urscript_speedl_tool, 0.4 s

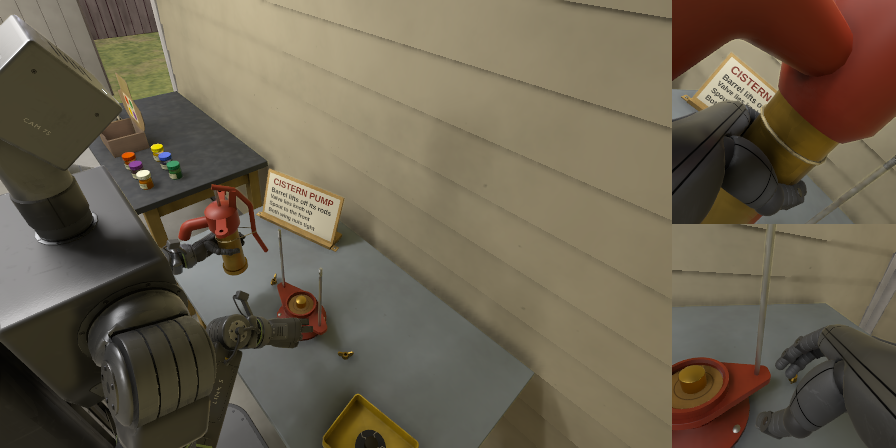R -73 763 490, 11 84 53, 99 -11 -2, 44, tips 12 11 105, 20 68 106, 5 68 105, -9 34 55, -18 33 50. L -235 678 683, 99 12 -4, -4 0 -100, 31, tips 12 -18 102, 16 -67 106, 4 -58 105, -10 -64 102, -25 -79 90. Base. Camera 893, 3 66 75, 100 -4 0

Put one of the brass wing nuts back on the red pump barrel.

speedl(in_tool([-0.052, 0.083, -0.032, 0.12, -0.04, -0.54]), a=5) # right
rq_move(116) # right
set_thumb([0.000, 0.000, 0.000]) # right
set_index([0.000, 0.000, 0.000]) # right
set_middle([0.000, 0.000, 0.000]) # right
set_ring([0.000, 0.000, 0.000]) # right
set_little([0.000, 0.000, 0.000]) # right
speedl(in_tool([0.011, 0.100, 0.076, 0.22, -0.03, -0.02]), a=5) # left
rq_move(202) # left
set_thumb([0.000, 0.000, 0.000]) # left
set_index([0.000, 0.000, 0.000]) # left
set_middle([0.000, 0.000, 0.000]) # left
set_ring([0.000, 0.000, 0.000]) # left
set_little([0.000, 0.000, 0.000]) # left
set_base([0.000, 0.000, 0.000])
